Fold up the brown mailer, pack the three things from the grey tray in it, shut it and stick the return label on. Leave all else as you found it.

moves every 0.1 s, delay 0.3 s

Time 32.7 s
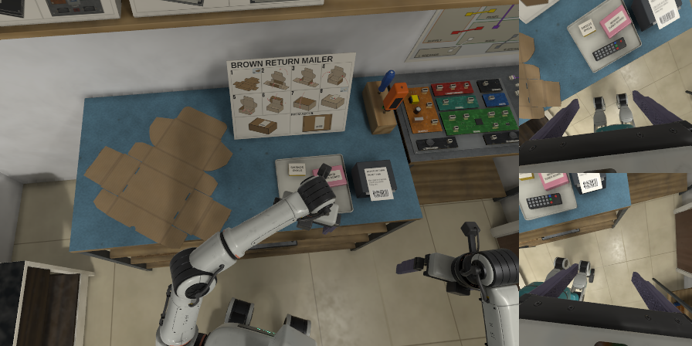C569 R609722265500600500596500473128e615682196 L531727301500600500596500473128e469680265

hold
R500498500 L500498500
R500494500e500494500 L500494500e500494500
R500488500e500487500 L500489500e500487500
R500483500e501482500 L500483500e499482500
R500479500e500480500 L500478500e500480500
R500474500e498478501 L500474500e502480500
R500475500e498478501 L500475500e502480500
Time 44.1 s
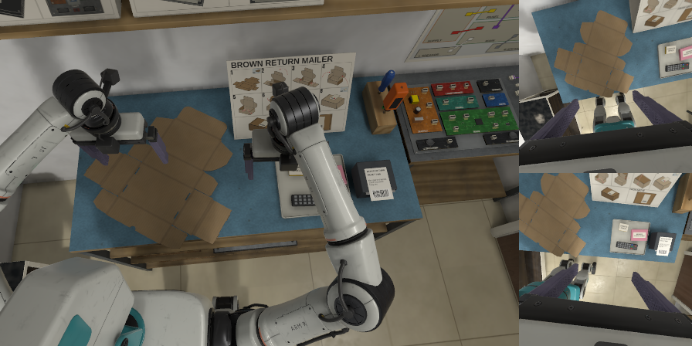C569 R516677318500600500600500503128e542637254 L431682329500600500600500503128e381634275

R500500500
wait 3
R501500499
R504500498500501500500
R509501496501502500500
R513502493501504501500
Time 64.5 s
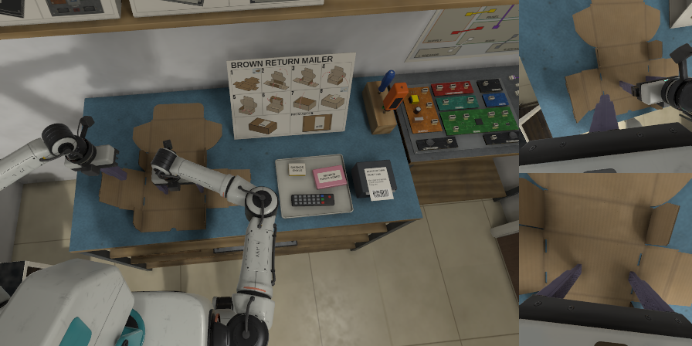C569 R437783342500600501600500505113e504711309 L398744342520598501598480504000e330676289

hold
hold
L499502503
L499503503
L499502502
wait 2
R506491501
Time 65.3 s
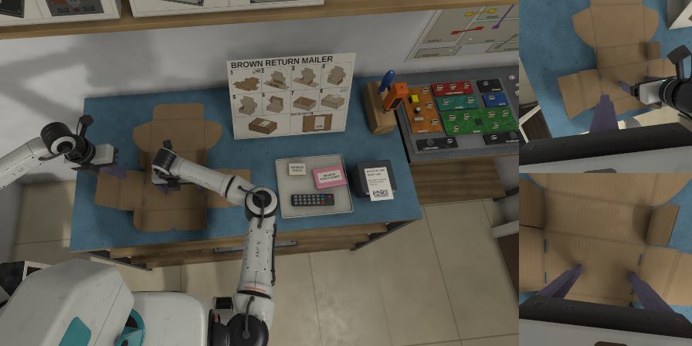C569 R437783342500600501600500505113e504711309 L398745342521598501598479504000e330676289

R514473501 L501504502
R528469503 L511516500500500503500
R542480502500500500460 L522529499500500506540
R549491503499500500460 L527537500500500507540
R550495504499500500460 L526538501500500508540
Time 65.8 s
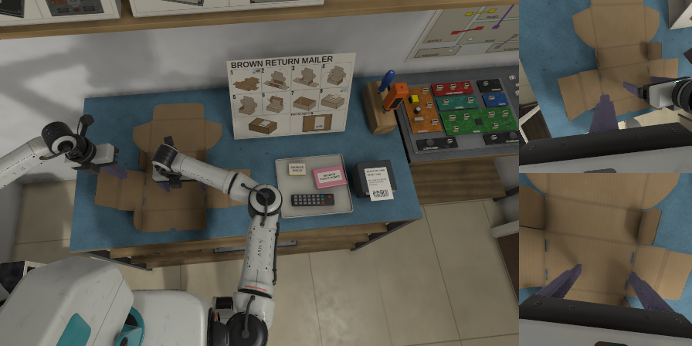C569 R441776343501600501600499505114e507708309 L398746342520598501598480505000e330676289

R550496504 L525537500500500507540
R550497503500500500460 L525536500500500507540e536510517
R550498503500500500460 L526537500500500507540e540511516
R550498504500500500460 L524535500500500507540
R550498504500500500460 L514529500500500504526
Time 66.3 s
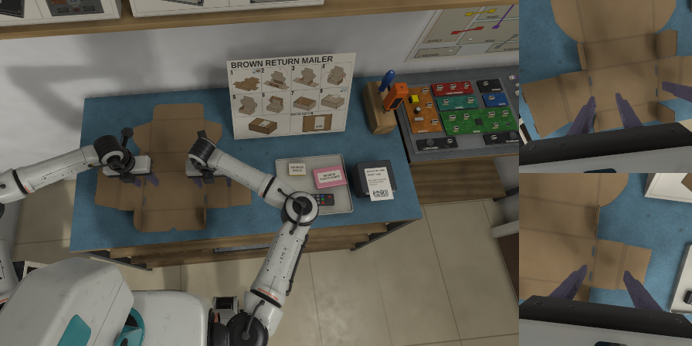C569 R468771345501600500600499505076e528705304 L412766342506600500600494504057e346681300

R548501503499500500466 L504522500
R540515503 L500516500
R530528502 L500512500
R516530501 L500512500
R504524501 L500513500
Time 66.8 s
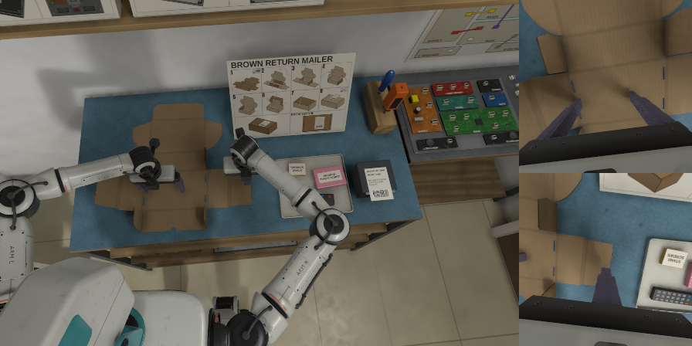C569 R495771346500600500600500505000e546704293 L421782342498600499600502504114e362688306

R497516501 L499513500
R495510501 L499513500
R493505501
R491502501
R492500502
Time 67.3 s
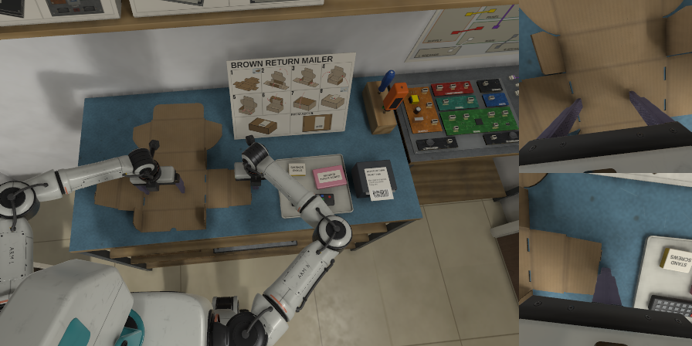C569 R500783346500600500600500505000e548709290 L421783342500600500600500504113e361690306

R494498502
R492490501
R490482501
R486477501
R481477501
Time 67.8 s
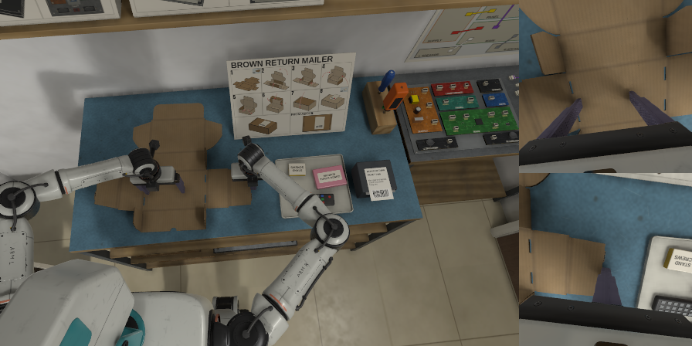C569 R498783346502600500600498504000e547709291 L421783342500600500600500504113e361690306

R477481500
R475487500
R480503501
R486516501
R488511500
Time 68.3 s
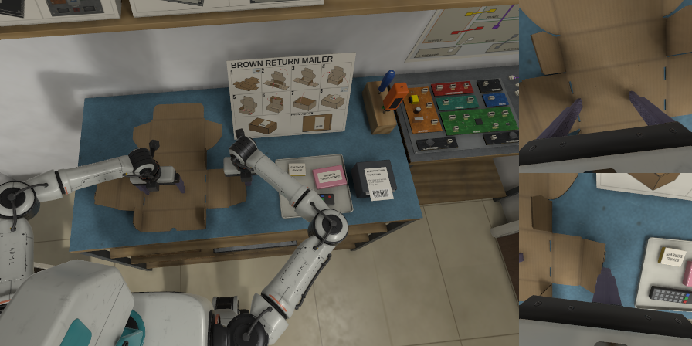C569 R493771346502600500600498504000e545705293 L421783342500600500600500504113e361690306

R489493501
R485480501
R481475500500500501500
R473475500500500503500e488488509
R466477500500500506500e486489510
